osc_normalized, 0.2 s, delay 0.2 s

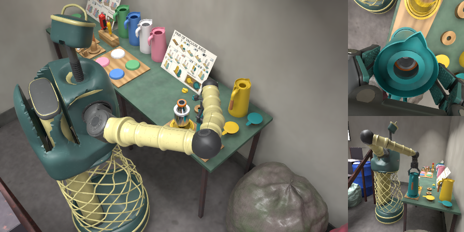R 626 -244 269, 0 1 -100, 95 32 0, 102. Base. Camera -87 -1253 1665, 30 59 -75, 89 -46 -1

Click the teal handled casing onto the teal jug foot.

[0.000, 0.000, 0.000, 0.000, 0.000, 0.000, -0.65, 0.000, 0.000, 0.000]
